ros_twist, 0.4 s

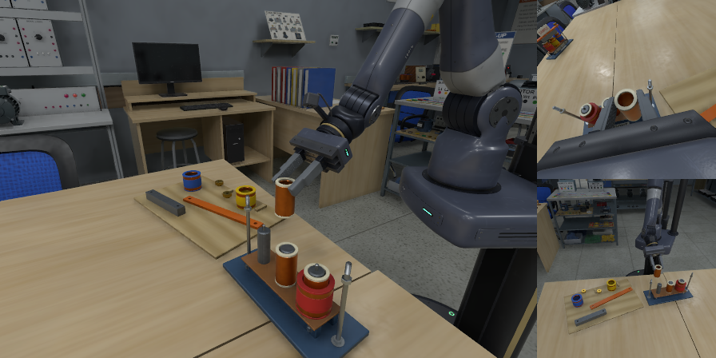R 496 156 948, 69 49 -54, 58 -81 0, 37. Base. Camera 540 636 1160, -2 -92 -39, -100 2 1

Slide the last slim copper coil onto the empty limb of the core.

twist: {linear: {x: 0.079, y: 0.058, z: -0.011}, angular: {x: 0.00, y: 0.00, z: 0.00}}
gripper: {position: 0.029}
cmd_vel: {linear: {x: 0.000, y: 0.000}, angular: {z: 0.000}}
